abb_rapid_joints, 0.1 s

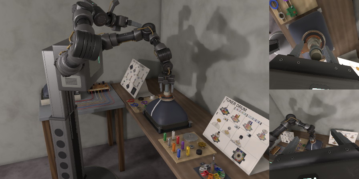R joints 122 49 -44 140 -71 6 -29, 386 -124 1495, 61 74 -29, 78 -61 8, 110. L joints 106 14 -130 88 -67 10 63, 577 234 999, 4 23 -97, 99 -15 0, 68. Torso joints 828. Base. Camera 599 -1378 1650, -15 92 -37, 99 15 -1
T_ROB_R: MoveAbsJ [122.0,49.1,-44.4,139.9,-70.9,6.5,-29.0], vmax, fine, tool0;
T_ROB_R: g_MoveTo 110.0;
T_ROB_L: MoveAbsJ [105.7,13.7,-129.9,88.1,-66.8,10.2,62.6], vmax, fine, tool0;
T_ROB_L: g_MoveTo 67.9;
Set_torso [828.3];
Set_base [0.0,0.0,0.0];

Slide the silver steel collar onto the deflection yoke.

T_ROB_R: MoveAbsJ [121.9,49.2,-44.3,140.1,-70.8,6.5,-28.9], vmax, fine, tool0;
T_ROB_L: MoveAbsJ [109.6,14.3,-128.7,89.6,-69.1,13.0,62.4], vmax, fine, tool0;
